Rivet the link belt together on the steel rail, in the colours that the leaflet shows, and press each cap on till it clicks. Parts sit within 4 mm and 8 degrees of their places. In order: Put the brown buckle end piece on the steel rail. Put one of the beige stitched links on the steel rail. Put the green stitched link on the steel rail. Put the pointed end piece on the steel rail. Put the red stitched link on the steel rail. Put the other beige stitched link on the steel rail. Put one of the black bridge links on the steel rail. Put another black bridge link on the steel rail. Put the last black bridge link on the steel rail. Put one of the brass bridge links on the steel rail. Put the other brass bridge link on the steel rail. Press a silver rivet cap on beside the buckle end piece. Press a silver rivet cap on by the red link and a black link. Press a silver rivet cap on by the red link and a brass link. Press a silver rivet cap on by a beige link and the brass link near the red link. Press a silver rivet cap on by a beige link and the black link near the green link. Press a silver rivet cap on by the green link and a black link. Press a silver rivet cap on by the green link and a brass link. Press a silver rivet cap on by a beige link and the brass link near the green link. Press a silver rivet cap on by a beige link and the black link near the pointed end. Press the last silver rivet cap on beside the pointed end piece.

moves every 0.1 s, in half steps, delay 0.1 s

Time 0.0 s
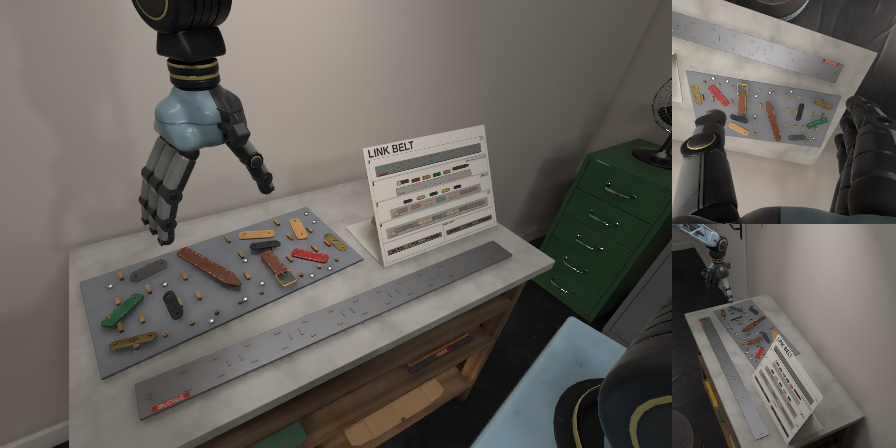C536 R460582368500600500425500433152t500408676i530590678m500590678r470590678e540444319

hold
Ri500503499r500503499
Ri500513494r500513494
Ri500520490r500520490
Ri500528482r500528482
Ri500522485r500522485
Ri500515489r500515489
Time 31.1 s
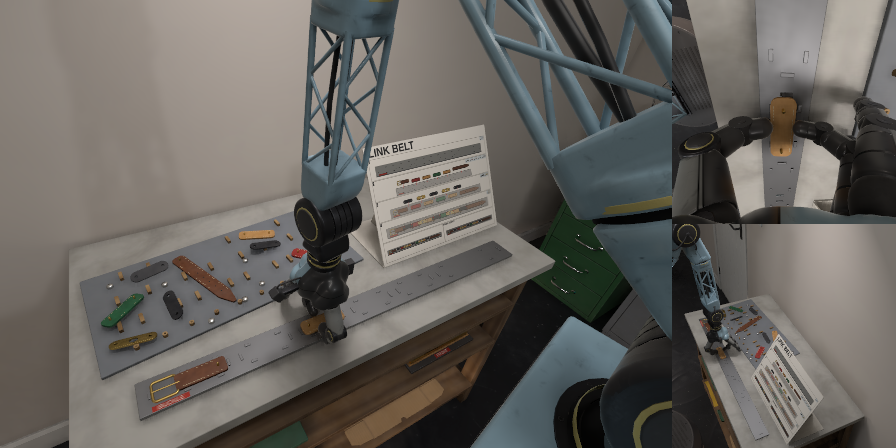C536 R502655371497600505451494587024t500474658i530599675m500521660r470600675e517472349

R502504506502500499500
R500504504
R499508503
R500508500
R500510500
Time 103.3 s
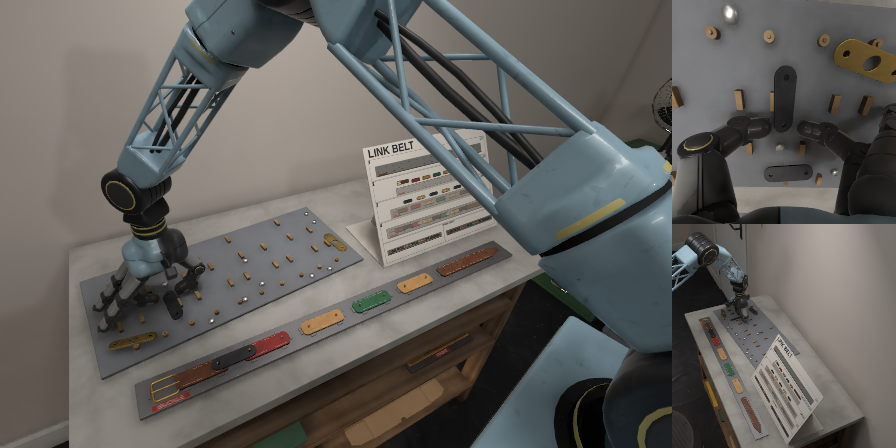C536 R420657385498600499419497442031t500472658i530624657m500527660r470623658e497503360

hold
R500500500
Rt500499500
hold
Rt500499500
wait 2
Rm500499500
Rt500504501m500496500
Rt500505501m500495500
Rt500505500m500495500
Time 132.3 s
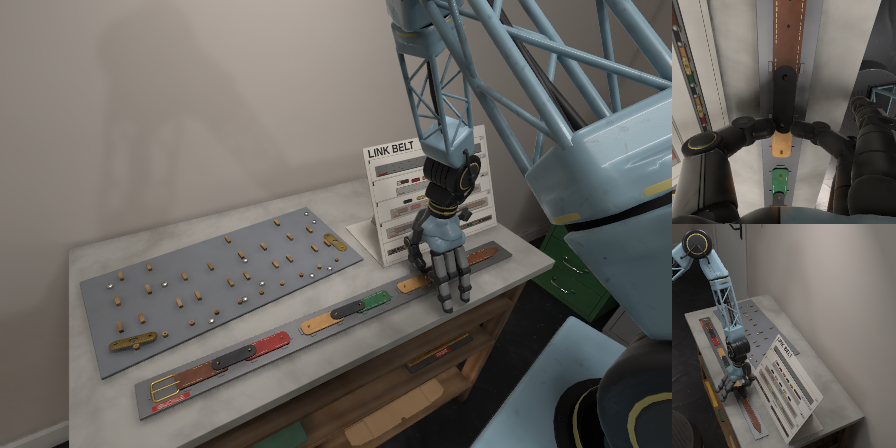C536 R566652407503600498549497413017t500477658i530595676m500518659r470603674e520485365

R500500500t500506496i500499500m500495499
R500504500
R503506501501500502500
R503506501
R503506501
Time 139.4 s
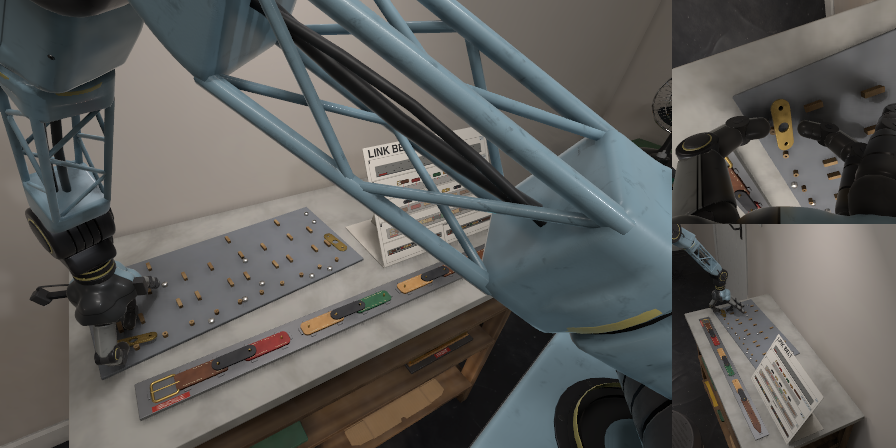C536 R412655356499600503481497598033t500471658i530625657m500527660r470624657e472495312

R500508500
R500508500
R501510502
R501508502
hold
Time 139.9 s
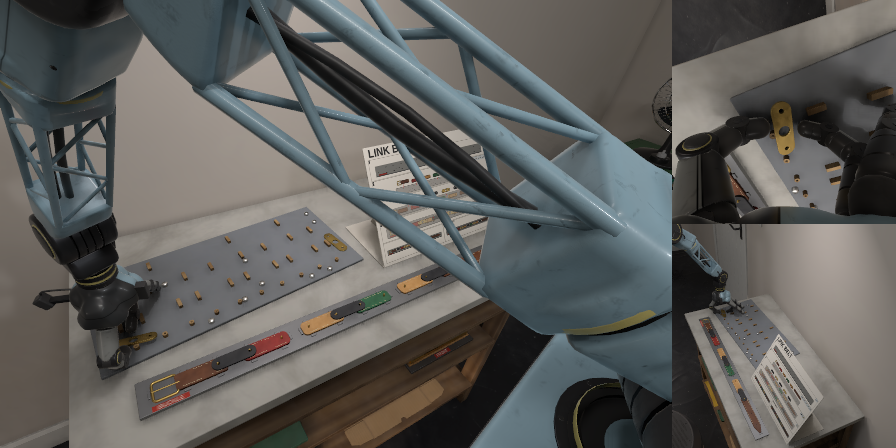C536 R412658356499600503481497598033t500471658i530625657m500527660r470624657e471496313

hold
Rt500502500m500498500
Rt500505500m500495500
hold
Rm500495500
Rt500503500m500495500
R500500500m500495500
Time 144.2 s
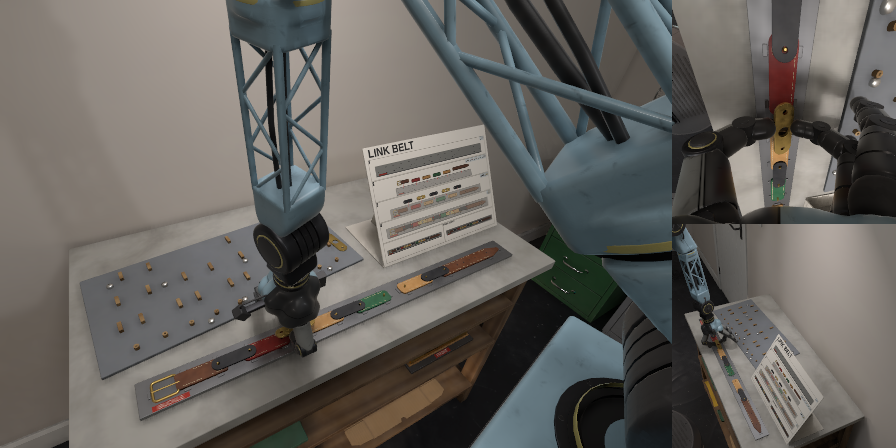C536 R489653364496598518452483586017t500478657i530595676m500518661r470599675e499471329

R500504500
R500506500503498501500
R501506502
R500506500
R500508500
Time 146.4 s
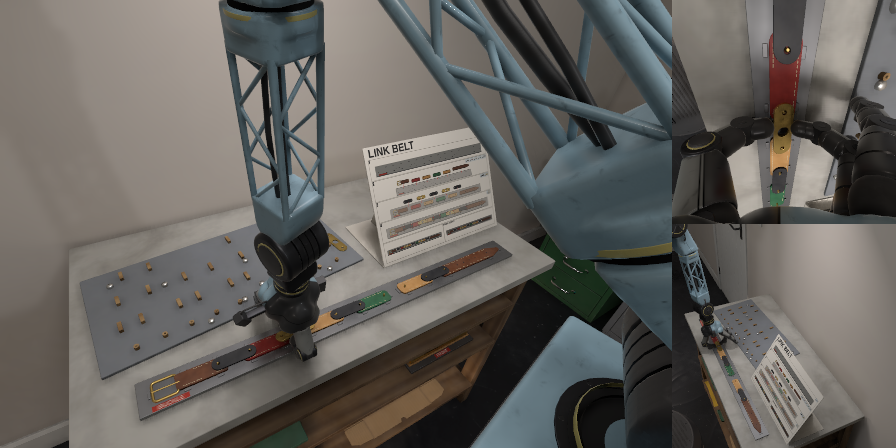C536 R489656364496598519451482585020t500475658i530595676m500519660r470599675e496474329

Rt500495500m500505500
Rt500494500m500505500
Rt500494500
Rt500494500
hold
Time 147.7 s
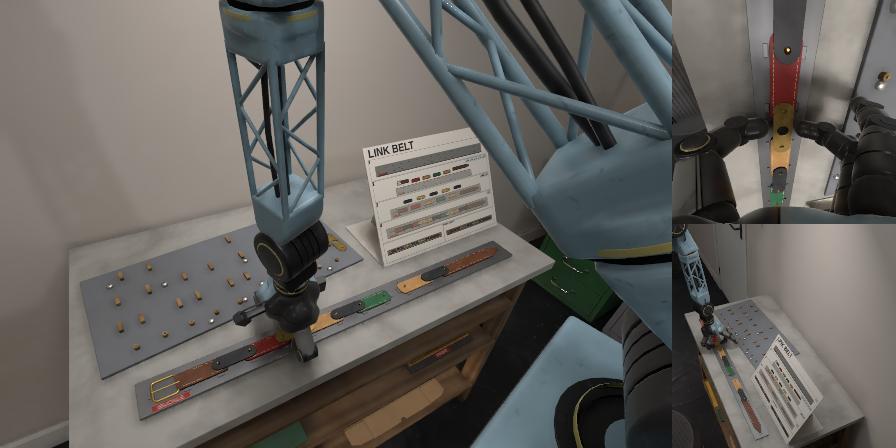C536 R489655364496598519451482585032t500469658i530595676m500524660r470599675e497473329

R511458536496474500500t500503500i500517491r500514491
R511466547496468500500t500504499i500517491r500519487
R510474548494466502500i500516489r500517487
R509480547494466502500i500514489r500513490
R509484551494466502500i500512491
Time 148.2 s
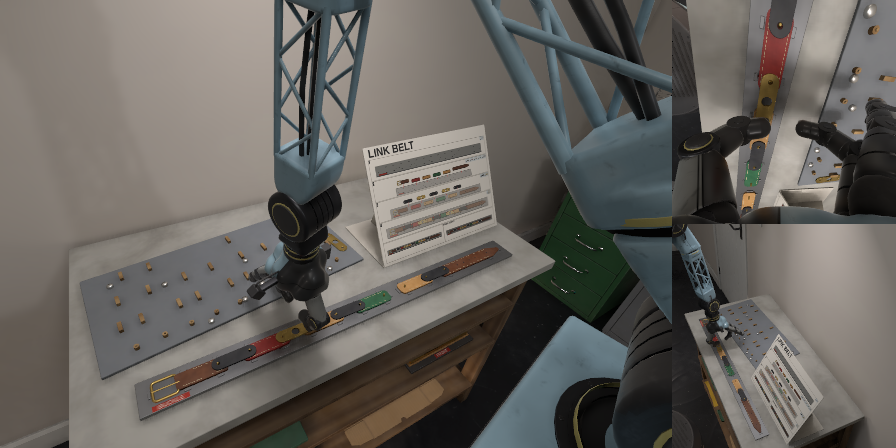C536 R491645373492599514432484571029t500472658i530614666m500525660r470618662e517465340

R507486555494466502500r500504497e576500563
R507490560493464500500i500504497
R507490562493462500500r500501499
R507492571493460500500e568518561
R509494585493454500500e563526562
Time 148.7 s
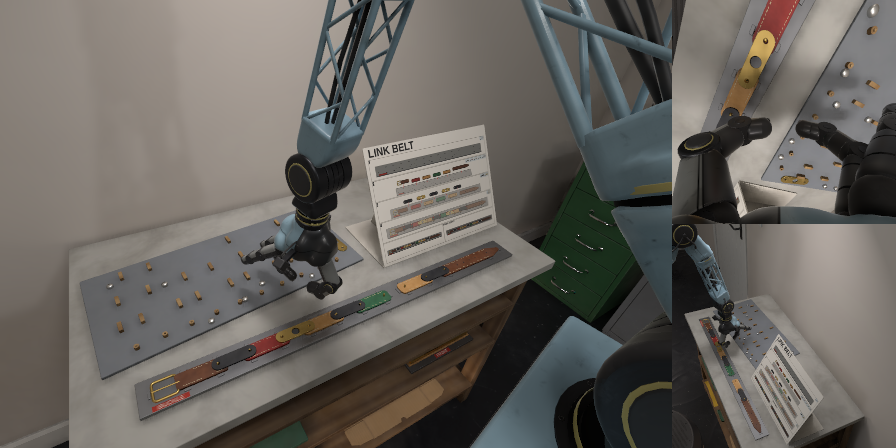C536 R493642386489599506414487549029t500473658i530624657m500525660r470624657e532466352

R510498593492448498500
R515500605492444498500
R518504610493444497500
R521508610493444497500
R523514611494444494500
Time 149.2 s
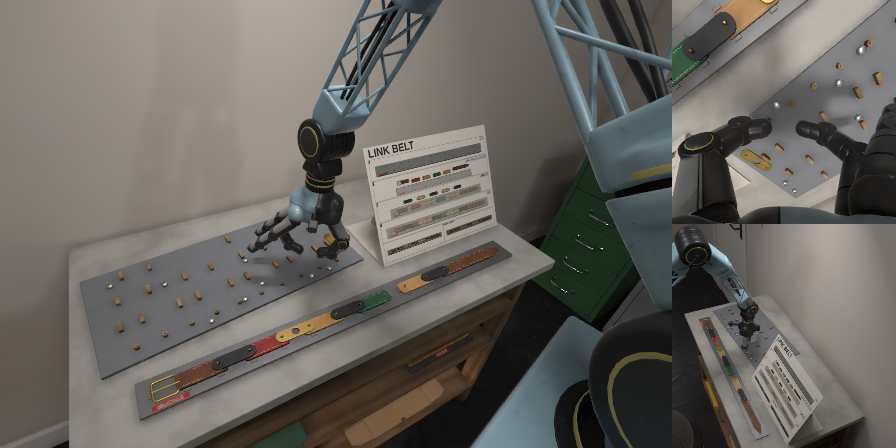C536 R496642413492599494400492501029t500473658i530624657m500525660r470625657e551479373

R531518611494446494500
R531524604497450495500
R531528589497458495500
R526530571500466496500
R520532549501480497500
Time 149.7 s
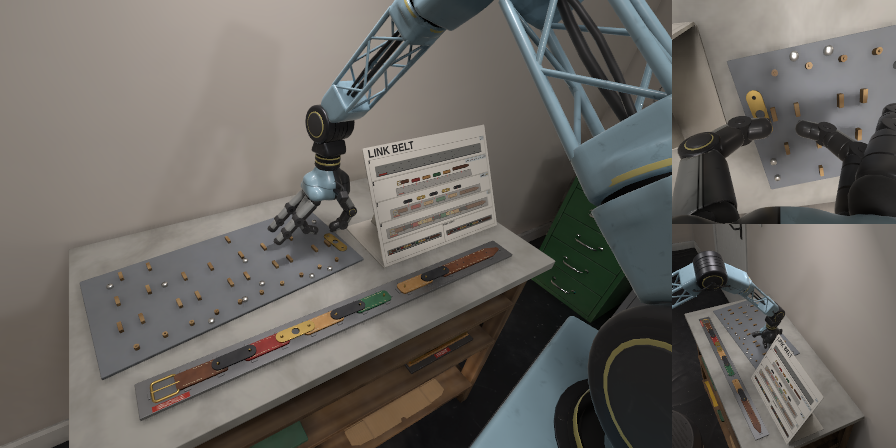C536 R504647439501599487409495458029t500473658i530624657m500525660r470625657e558497387

R511526529502490499500
R505514511
hold
hold
hold
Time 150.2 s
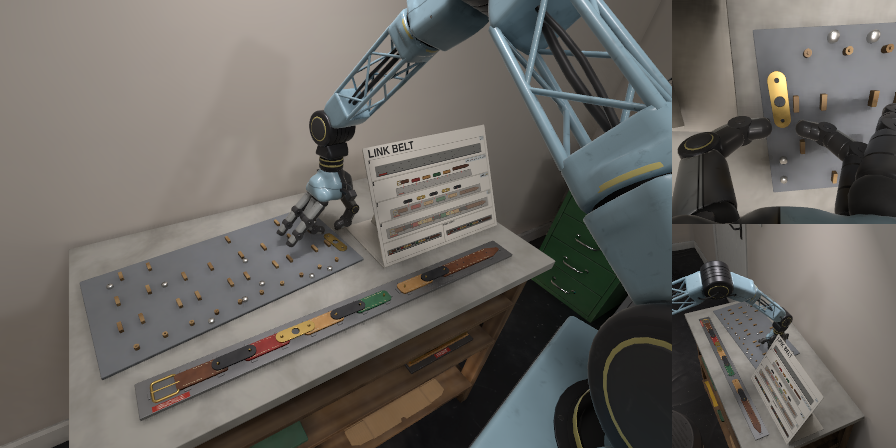C536 R507652444502599487413496452029t500473658i530624657m500525660r470625657e558501389

R500502500t500499500m500501500
R500504500
R500508500
R499510498
R499510498
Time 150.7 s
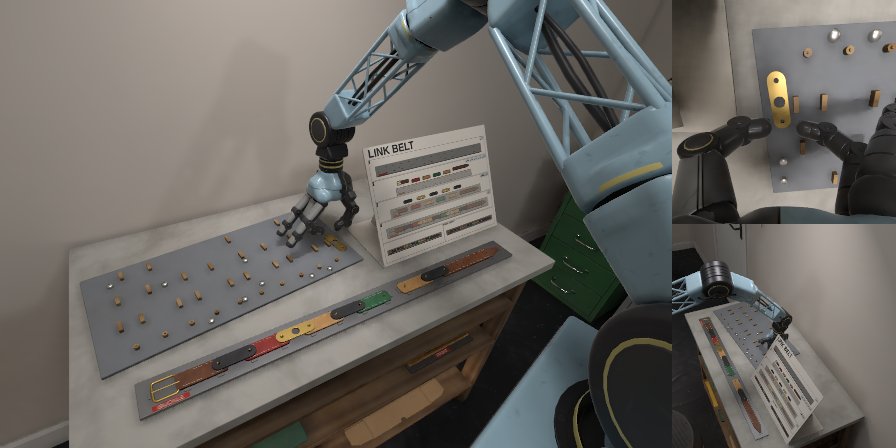C536 R507653444502599488412496452030t500472658i530624657m500526660r470625657e558502390

R500508500
R500508500
R500510500
R500510500
R500510500
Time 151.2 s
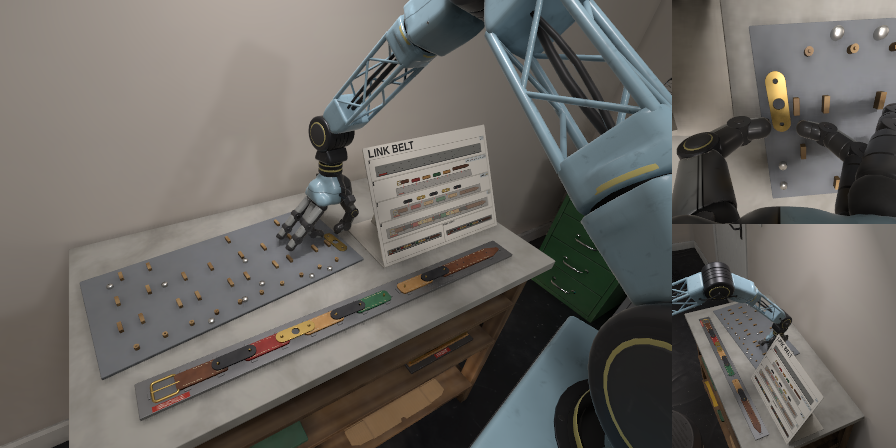C536 R506655444502599488412496452030t500472658i530624657m500526660r470625657e557503390

R500508500
R500510500
R500508500
hold
hold
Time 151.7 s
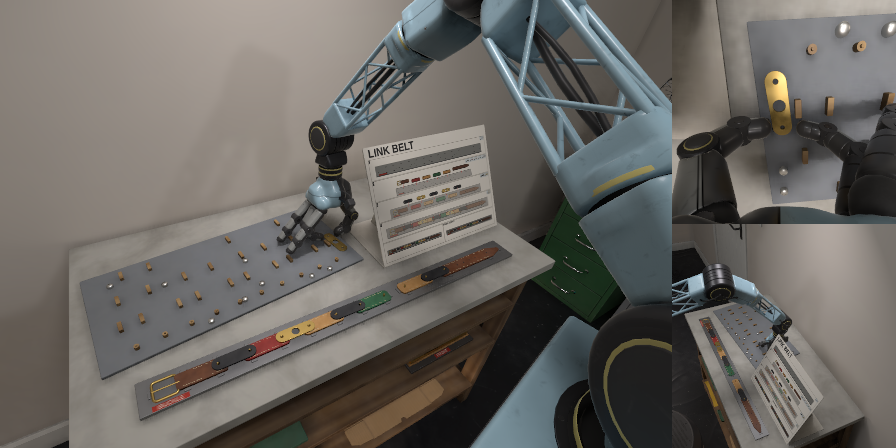C536 R507657444502599488412496452030t500472658i530624657m500526660r470625657e557505391

Rt500501500m500499499
Rt500504500m500495499
Rt500505500m500495500
Rm500495500
Rt500504500m500495500
Rm500495500
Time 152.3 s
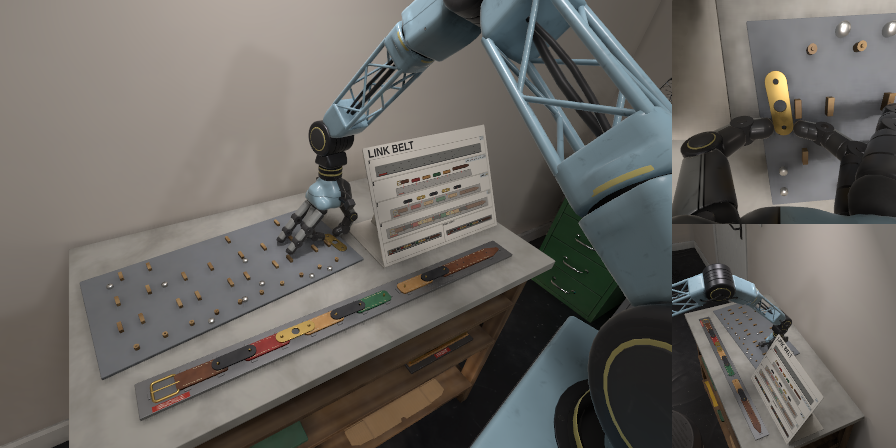C536 R507657444502599488412496452021t500476658i530624657m500521660r470625657e557505391

Rt500499499m500499499
Rt500500499i500498501m500497498r500497503
Rt500502498i500494505m500494497r500493506
Rt500505498i500493506m500492497
Ri500492506r500492506
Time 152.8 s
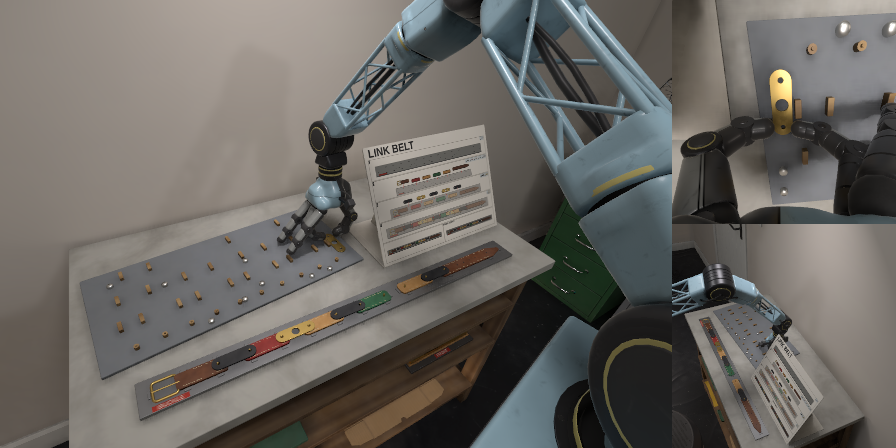C536 R506657444502599488412496452019t500476658i530621660m500519660r470621660e557505391

R500492500i500492506r500492506
R500478500i500492506r500492506
R500466500t500506498i500492505m500492497r500492505
R499462498i500492505r500492505
R500470500499500498500i500492505r500492505
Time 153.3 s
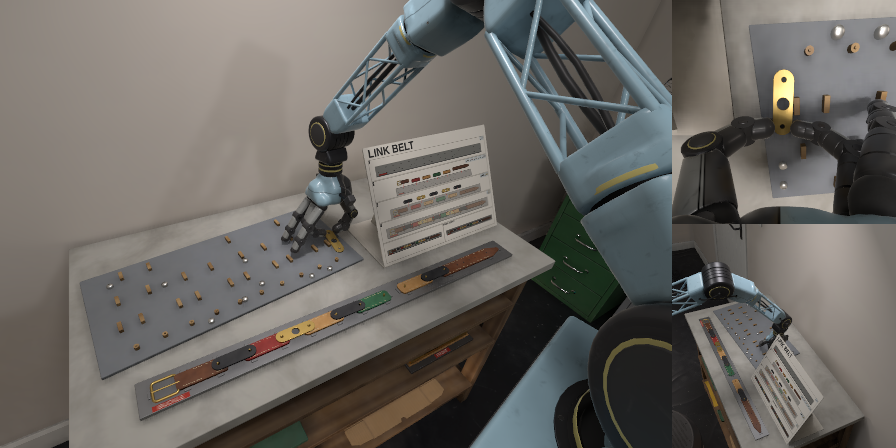C536 R506653444502599488412496452018t500477658i530609669m500518660r470609669e558501389

Ri500492505m500492496r500492505
Ri500492504r500492504
hold
Ri500502498r500503498
Ri500506497
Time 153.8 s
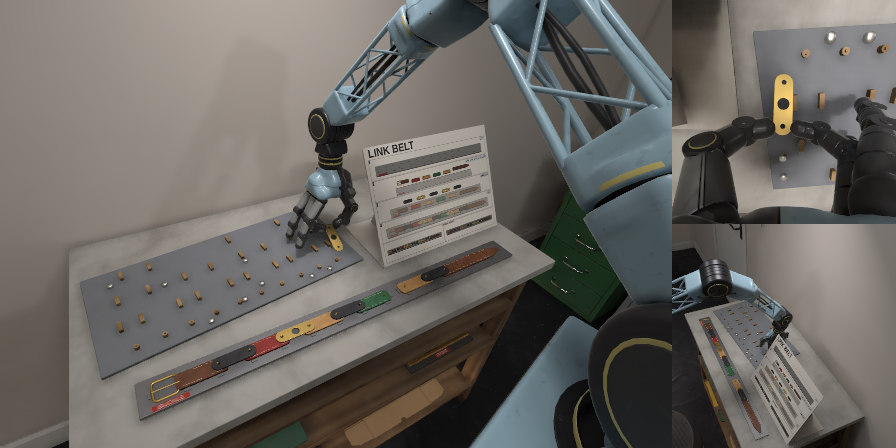C536 R506650444503599488412496452018t500477658i530598675m500518661r470598675e558500389

hold
Ri500506497r500506497
Ri500505497r500505497
Ri500505497r500505497
Ri500505497r500505497
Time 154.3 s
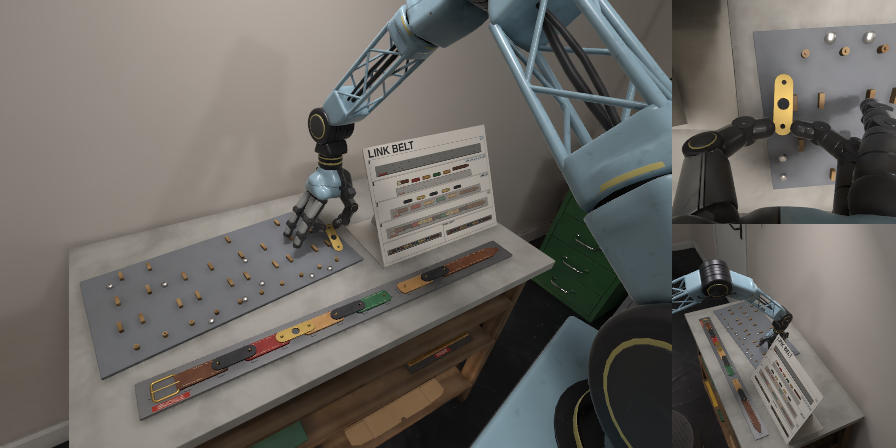C536 R506650444503599487412496452018t500477658i530607670m500518661r470607670e557500389

Ri500505496r500505496
hold
hold
R500486488500494500500
R500472474497486499500
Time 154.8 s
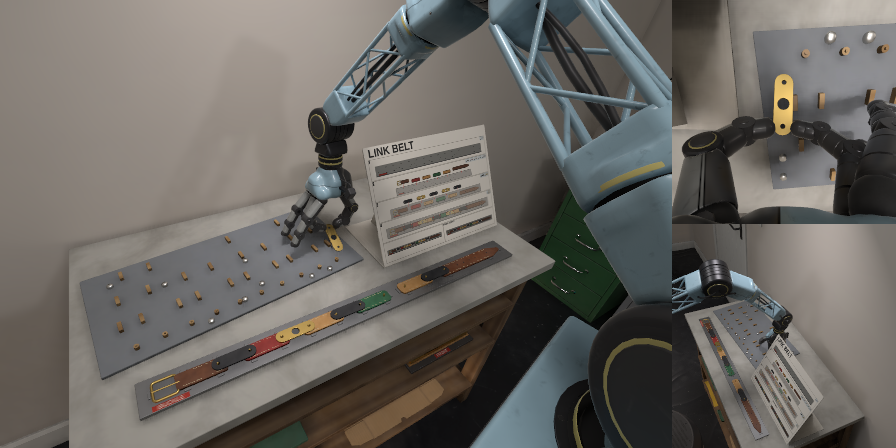C536 R506650444503599487412496452018t500477658i530612666m500518661r470612666e557500389

R500464452492470495500
R501470435488456493500
R505476419486446490500
R516480409485440488500
R525486406486436485500
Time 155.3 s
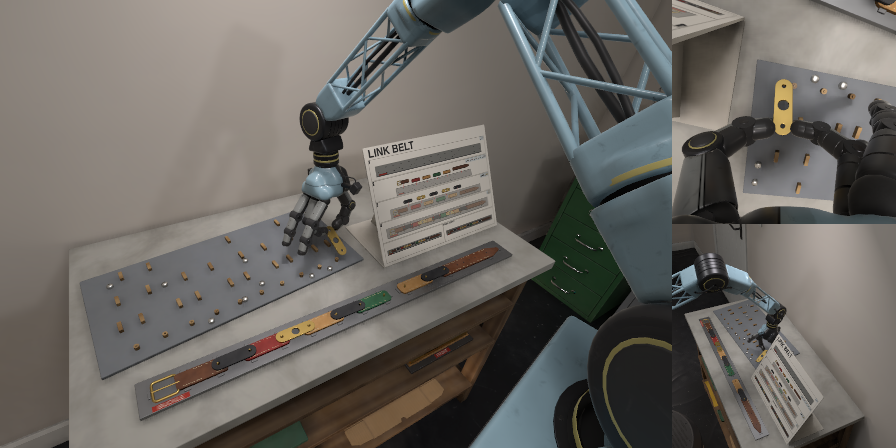C536 R508643429513598483434496425018t500477658i530613666m500518661r470613666e557491384

R535492409488434484500
R541496412490434480500
R549500417492434479500
R556506424494434480500
R563510431496436479500e472476475
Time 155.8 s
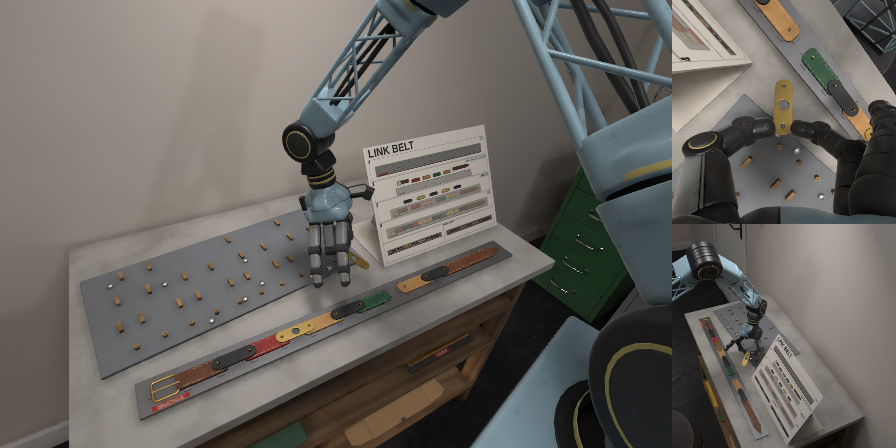C536 R517641408534593488480494402018t500477658i530613666m500518661r470613666e552485378

R567516438499436479500
R568522447500436478500
R564530459503442482500
R554534470505450485500
R540536481504466491500
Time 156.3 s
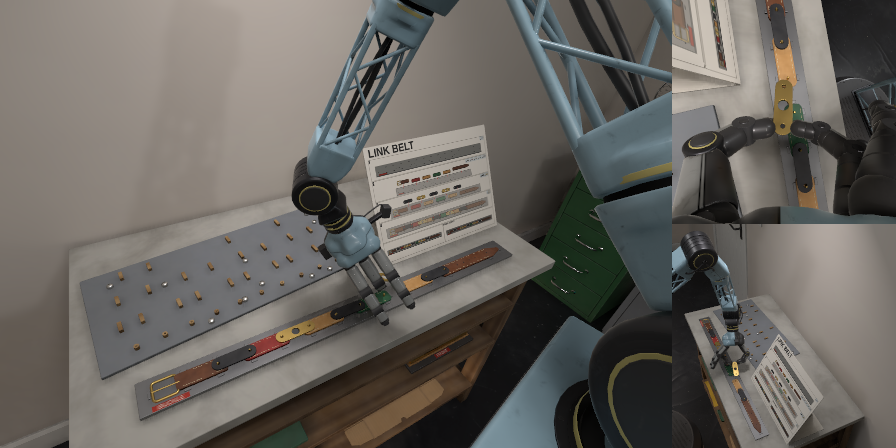C536 R535647394550586514538492408018t500477658i530613666m500518661r470613666e541480371

R523532488503482493500
R508522495
hold
R500500500500500500500
hold
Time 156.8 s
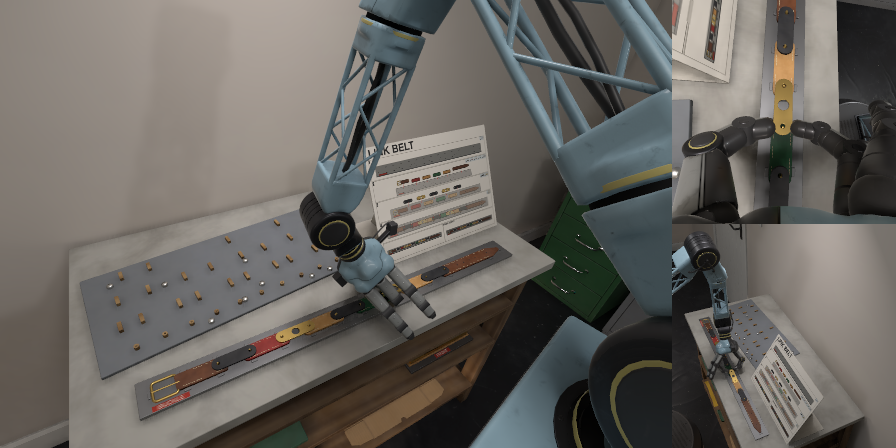C536 R539653392551583521549492413018t500477658i530613666m500518661r470613666e537484372

hold
R496504498504500495500
R495506496508498490500
R496510498506498491500
R499510498
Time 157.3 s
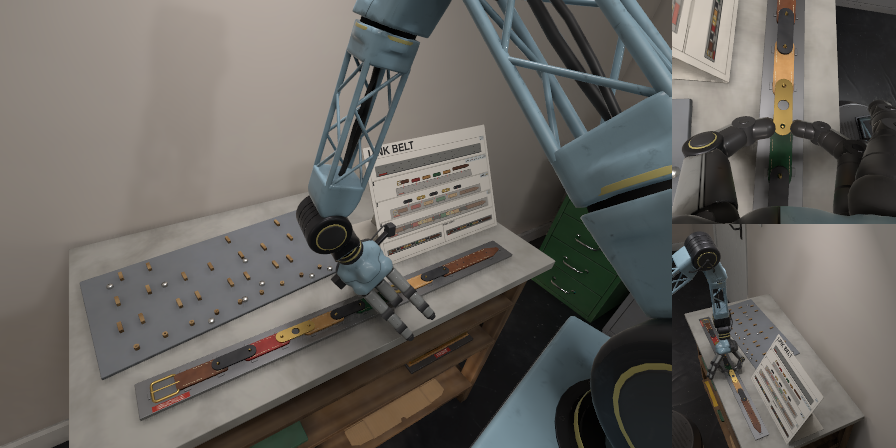C536 R539653391554580524549493413018t500477658i530613666m500518661r470613666e532486372

R503508501
R500508500
R500506500
R500500500i500505496r500505496
Rt500503499
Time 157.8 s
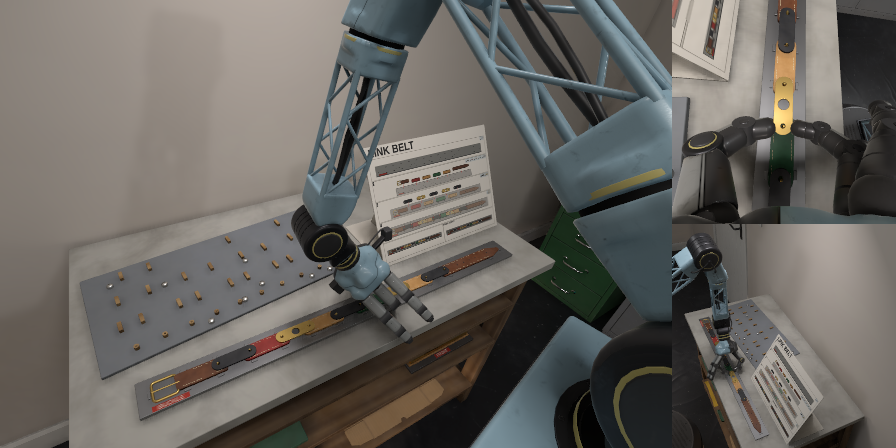C536 R539655392555580524549493413018t500477658i530613666m500518661r470613666e531487373

Ri500505496r500505496
Ri500504497r500504497
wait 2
Ri500501499m500493496r500501499
Rt500501499m500497498
Rt500499500i500499500m500501500r500499500
hold
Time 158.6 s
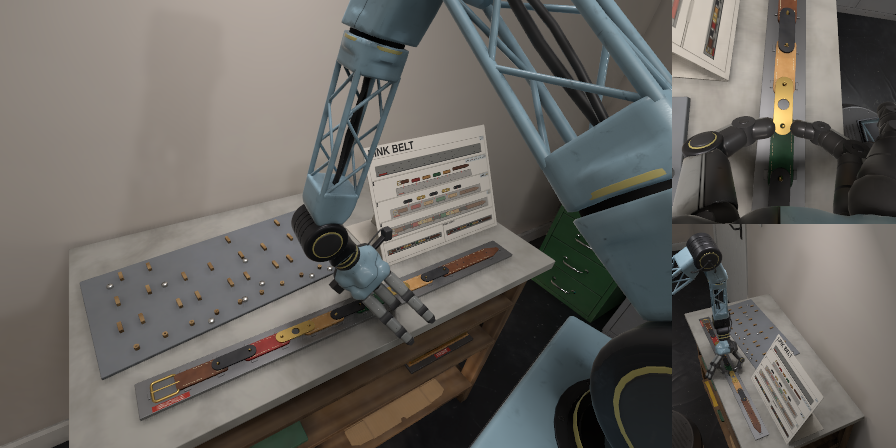C536 R539655392555580524549493413018t500477658i530620660m500518660r470620660e531487373

Rt500499500
Rt500498500m500502500
Rt500497500m500503500
Rt500495500m500503500
hold
Rt500496501
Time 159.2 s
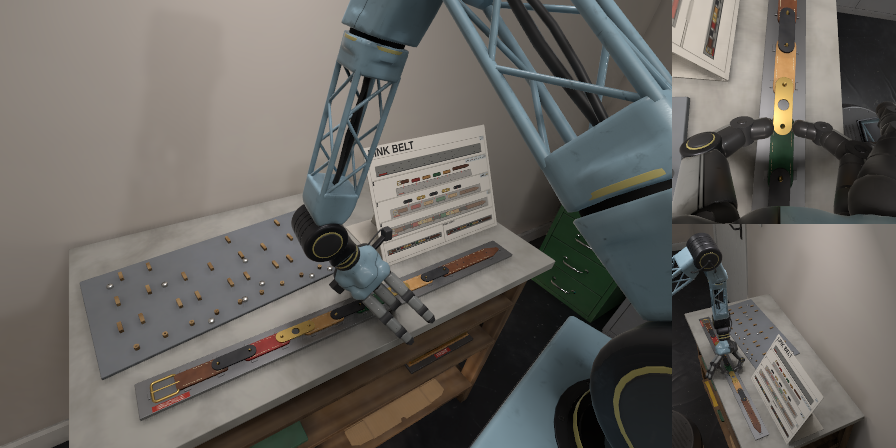C536 R539655392555580524549493413023t500475658i530618661m500521660r470619661e531487373

Rt500500501i500502500m500502500r500502500
Rt500502500i500501500m500501500r500501500
Rt500503500i500502499r500502499
Ri500504497r500503497
Rt500502500r500504497
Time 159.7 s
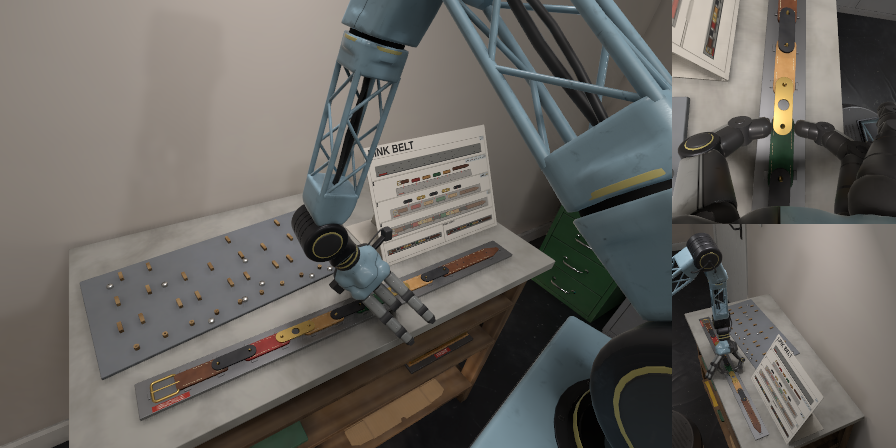C536 R539655392555580524549493413026t500474658i530620660m500523661r470620660e531488373

Rm500499500r500504497
R497486499t500504500m500496500
R492466498t500501499i500499501m500497499r500500501
R464454499498502504500t500503498i500495504m500494497r500494505
R427454501493502512500t500505497i500493506m500492496r500493506
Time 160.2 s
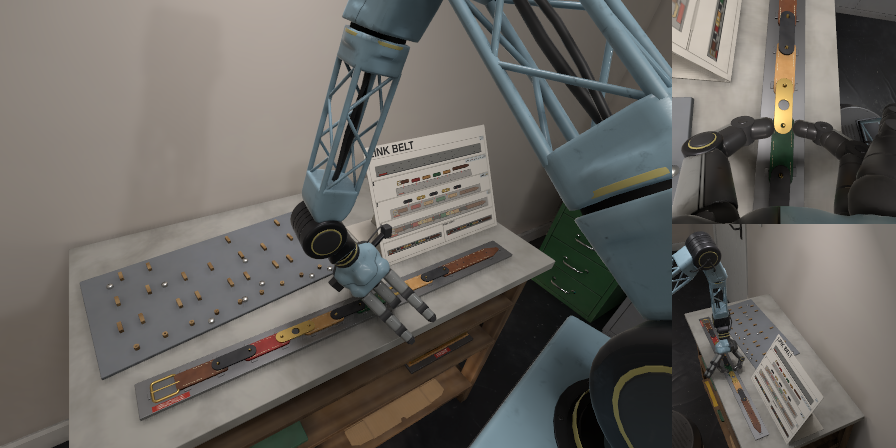C536 R538652391555580524549493413021t500476658i530624657m500520660r470625656e532485371

R393462504491504515500t500501500i500501499m500500501r500500499
R376470503490506518500m500501501e510490496
R365478503490506518500t500500501m500504502r500508493e503504505
R363486505489504519500r500507494
R363490505490504518500
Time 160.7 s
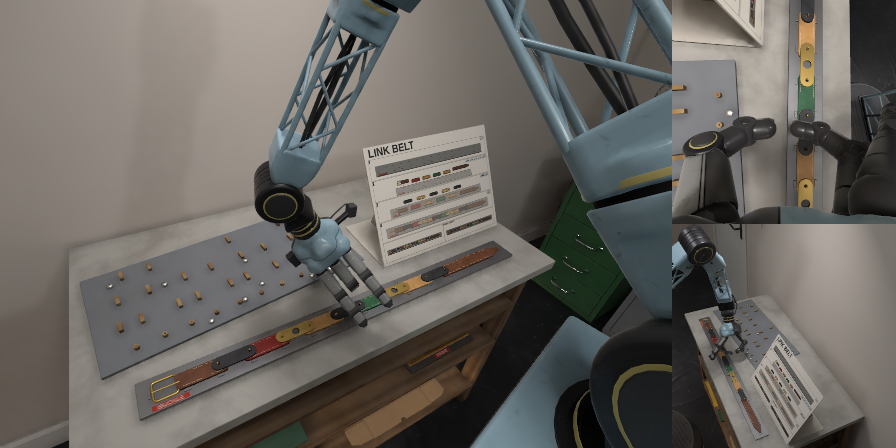C536 R508642392544588516547493412017t500478658i530624658m500518660r470619662e533481369

R362494503491504520500
R360496504491504520500r500503497
R362498503491506520500
R363502505491506520500r500502498
R363506505492504521500r500504497e471550521
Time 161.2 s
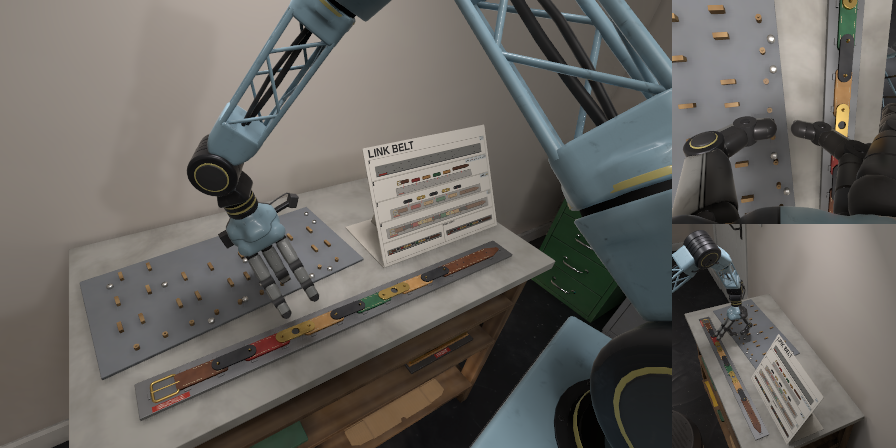C536 R476641393531595508544493410017t500479657i530624657m500519660r470622659e528487371

R360508504494504520500e468556520
R363512505494504520500r500502498e461560518
R363516505492504521500
R363520502492506521500
R376526503494506520500
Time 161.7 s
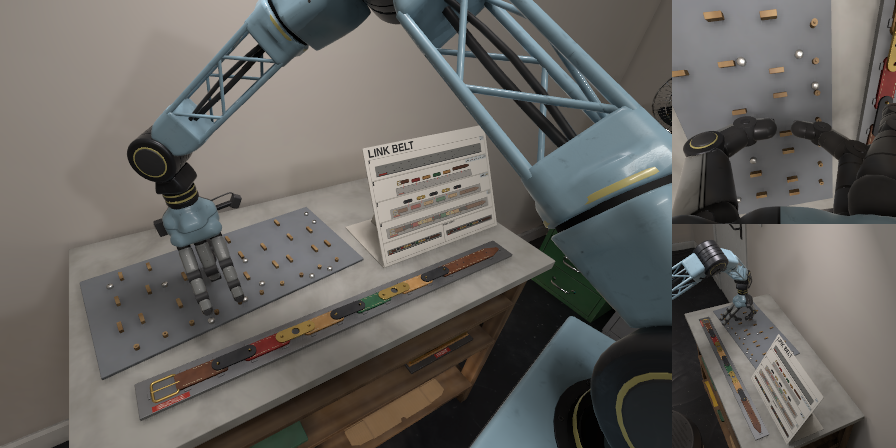C536 R441643394516599500541493409017t500479657i530624657m500519660r470625657e518502376

R391532501496504519500
R421534503498502515500
R449532502499502510500
R473524503
hold
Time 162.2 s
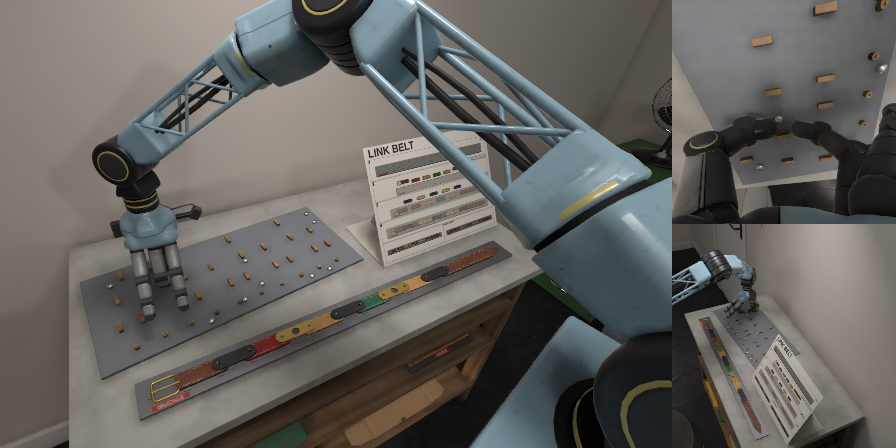C536 R416650394503600495539494408017t500479657i530624657m500519660r470624657e508517377

hold
R502500499
hold
R499504498
R500506500498500501500
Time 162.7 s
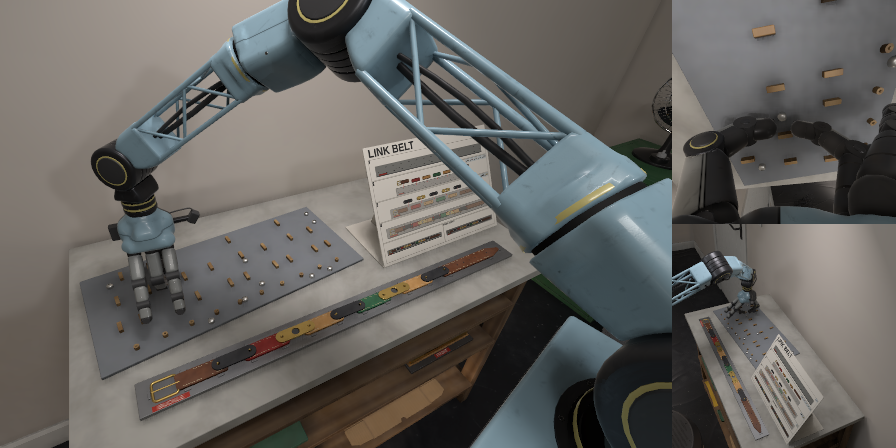C536 R415652394502600496538495408017t500479657i530624657m500519660r470624657e507518377

R499508498
R500510500
R499508498
R499510498
R500508500
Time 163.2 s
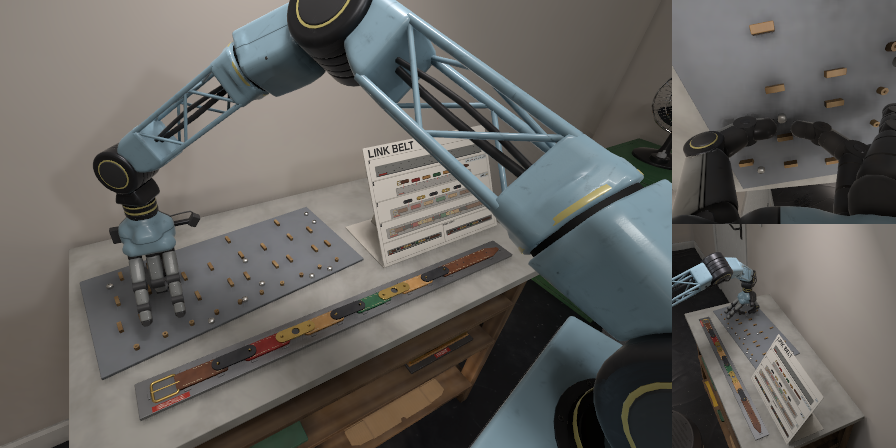C536 R415654394502600495538495408017t500479657i530624657m500519660r470624657e507520377

R500510500
R500510500
R500510500
R500510500
R502510499
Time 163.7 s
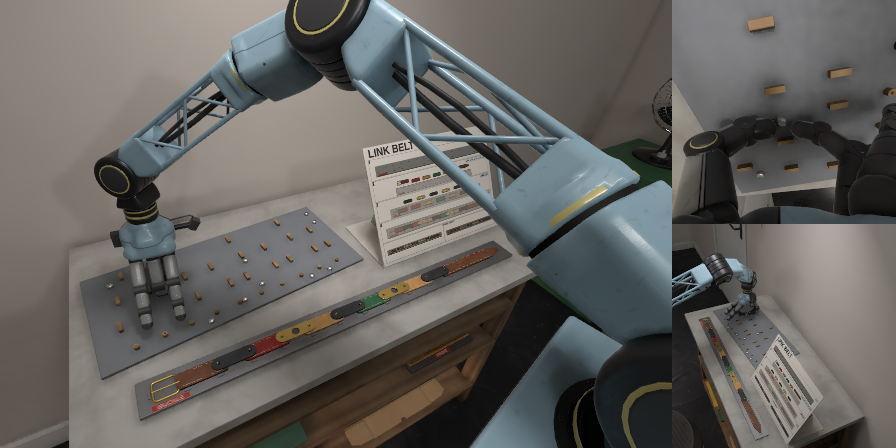C536 R414657394502600495538495408017t500479657i530624657m500519660r470624657e506522377

hold
R500502500
Rt500500501
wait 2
Rt500503500m500496500
Rt500505500
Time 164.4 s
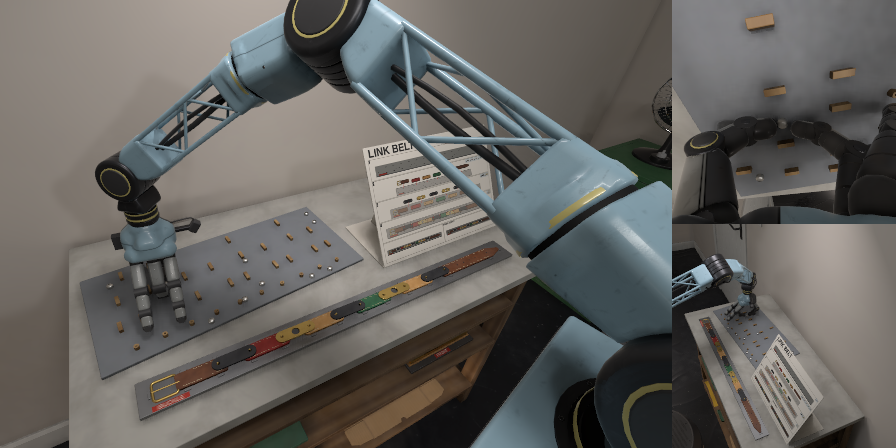C536 R414658394502600495538495408016t500479658i530624657m500519660r470624657e506522377

Rm500495500
Rt500504500m500495500
Rt500503500m500495500
Rt500499500m500499500
Rt500500499i500498502m500497498r500497502
Rt500501498i500493506m500496497r500493506
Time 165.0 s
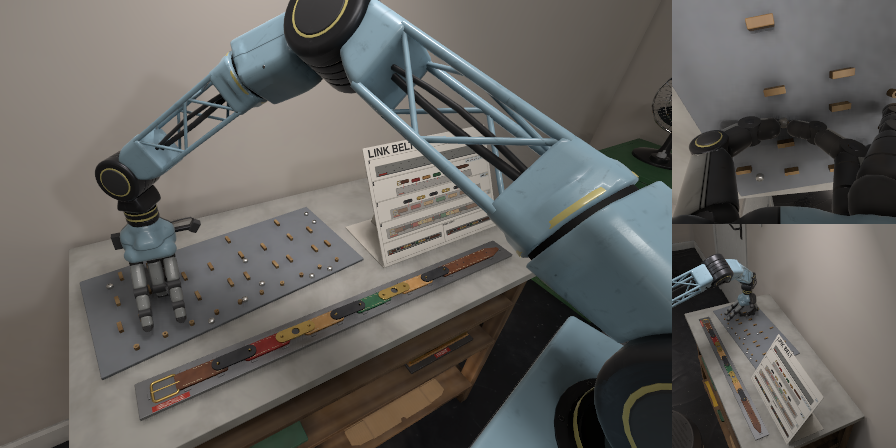C536 R414658394502600495538495408007t500483658i530624657m500514660r470624657e506522377

R500492500t500503499m500495498r500493506
R500478500i500492506r500493506
R500466500t500503499i500493505r500492506
R503460501t500504498i500492506m500495497r500492505
R500470500t500505498i500492505m500494497r500492505
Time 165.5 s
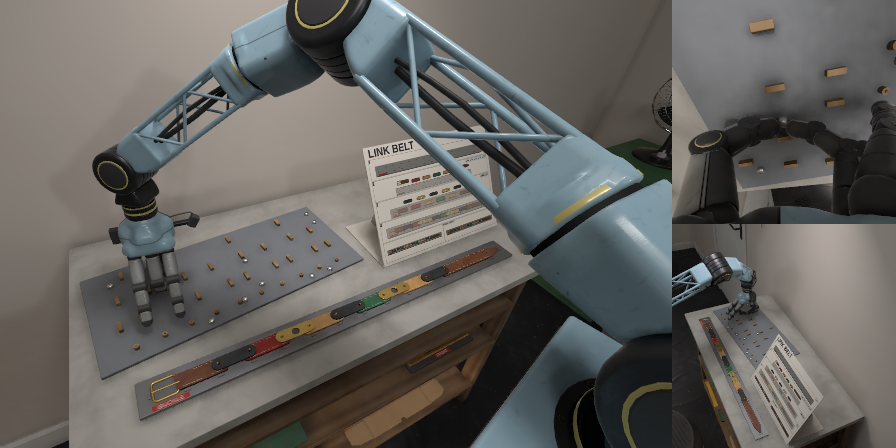C536 R415652394502600495538495408006t500483658i530613666m500513660r470612667e507518377

Ri500492505m500493497r500492505
R499498498i500492505r500492505
R500500500t500505497i500492505r500492505
Ri500492505r500492504
hold
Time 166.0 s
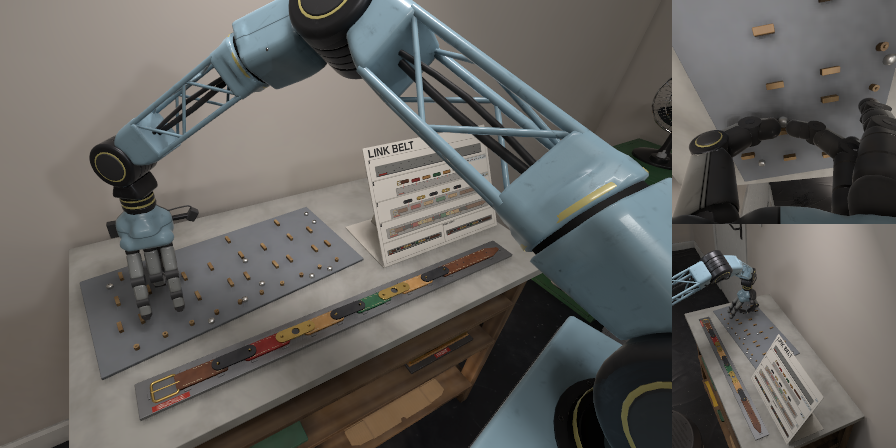C536 R415650394502600495538495408005t500484658i530601674m500513660r470601673e508517377

R501496497r500495502
R510482489500498500500i500499500r500496502
R523468473500496500500
R543462451500494500500e536442496
R560466431500494500500i500498501
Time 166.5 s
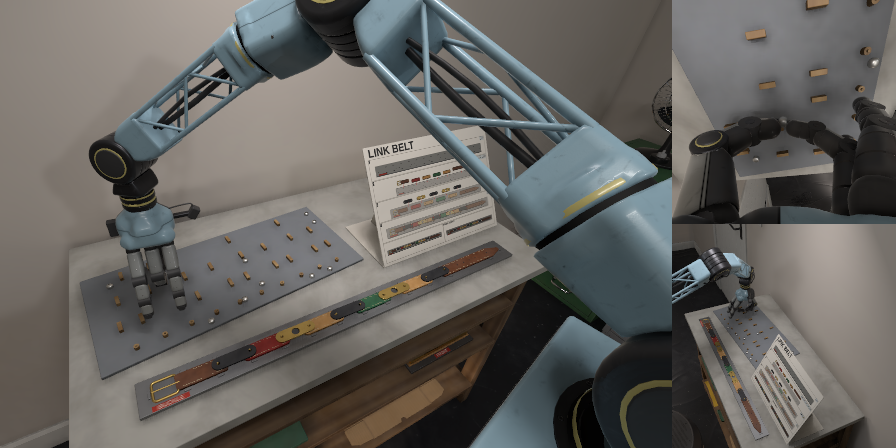C536 R419645388502600495541495409005t500484658i530598675m500513660r470595676e512510376

R577474416500492500500
R585484406499490498500
R588494401499490498500
R587504399499490498500
R587512399499490498500
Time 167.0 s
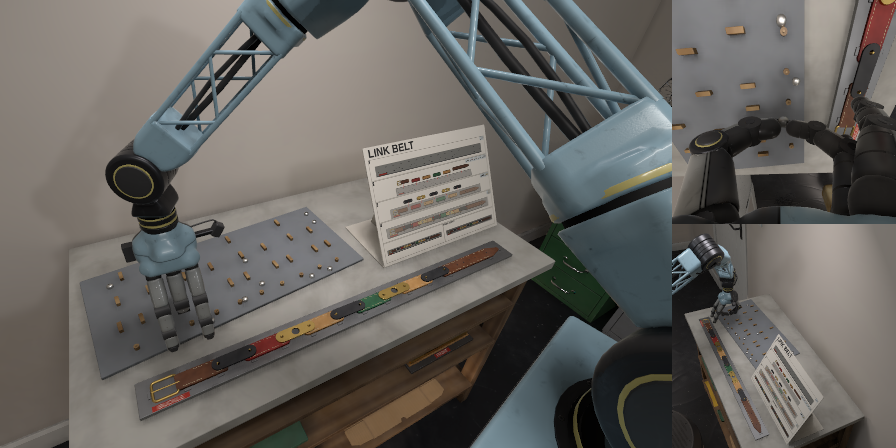C536 R437642367502600496547496412005t500484658i530596676m500513660r470595676e519494371

R583522404499490498500e507464477
R573532418499492498500
R556538436497492499500
R535538459
R519532478499498498500
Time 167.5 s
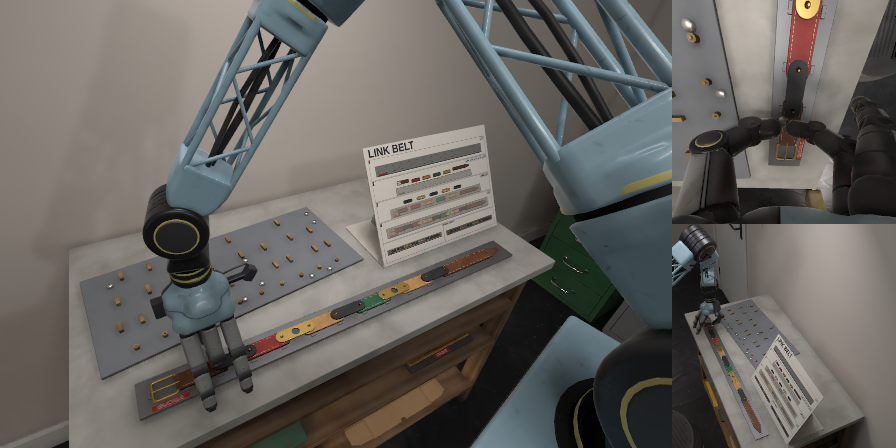C536 R456650345502600496554496416005t500484658i530596676m500513660r470595676e518485364

R509518492
R502506496
hold
hold
hold
R500502500497500499500
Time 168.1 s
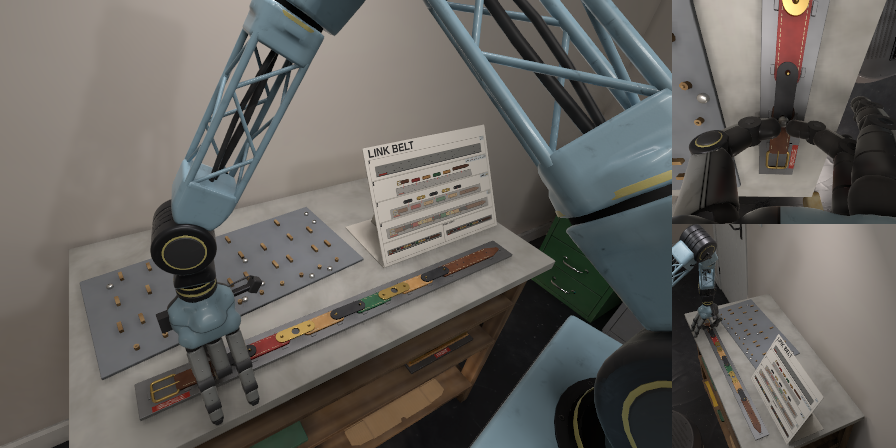C536 R457652344503600496554495416005t500484658i530596676m500513660r470595676e517486364

R500504500
R500508500498500501500
R500508500
R500508500
R501506502
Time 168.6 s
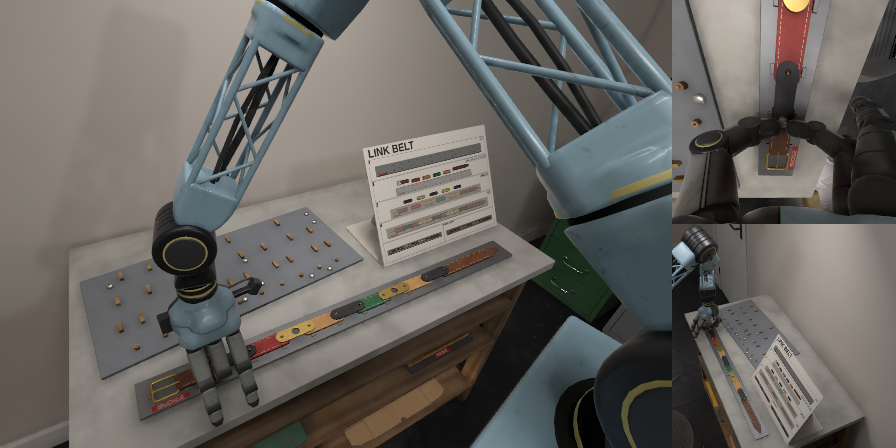C536 R457654344502600495554494416005t500484658i530596676m500513660r470595676e516488365

R500504500
R500500500
hold
hold
hold
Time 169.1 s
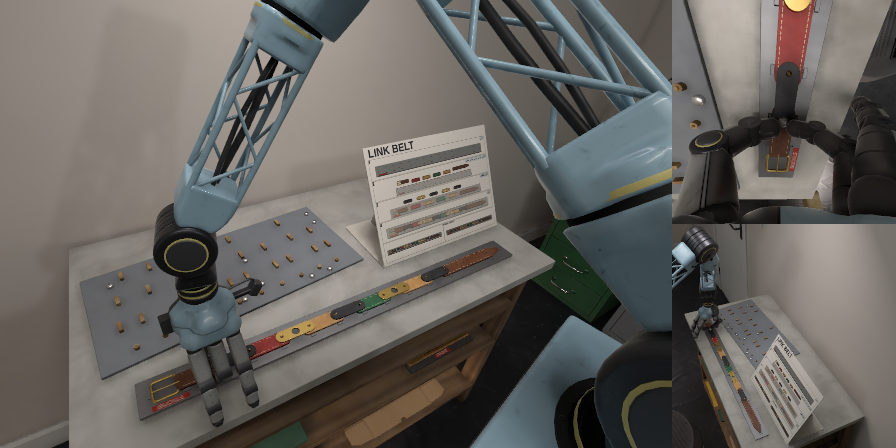C536 R457654344502600495554495416005t500484658i530596676m500513660r470595676e516488365

hold
hold
R500504500
R500508500
R500510500
R500512500
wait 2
R500506500t500503499i500499500m500494498
R502502499t500501500i500499500m500498500
R500500500t500499500i500501500m500500501
Ri500501500m500501500
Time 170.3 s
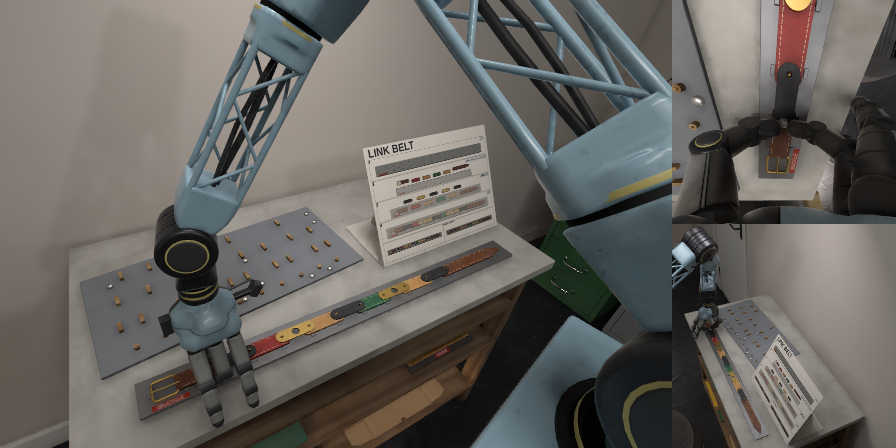C536 R457655344502600495554495416006t500484657i530595676m500513660r470595676e516488365

Rt500499500m500502500
Rt500498500
Rt500496500m500504500
Ri500505497m500504500r500505497
Ri500515491r500517491
Ri500517490r500523486
Ri500516490r500519488
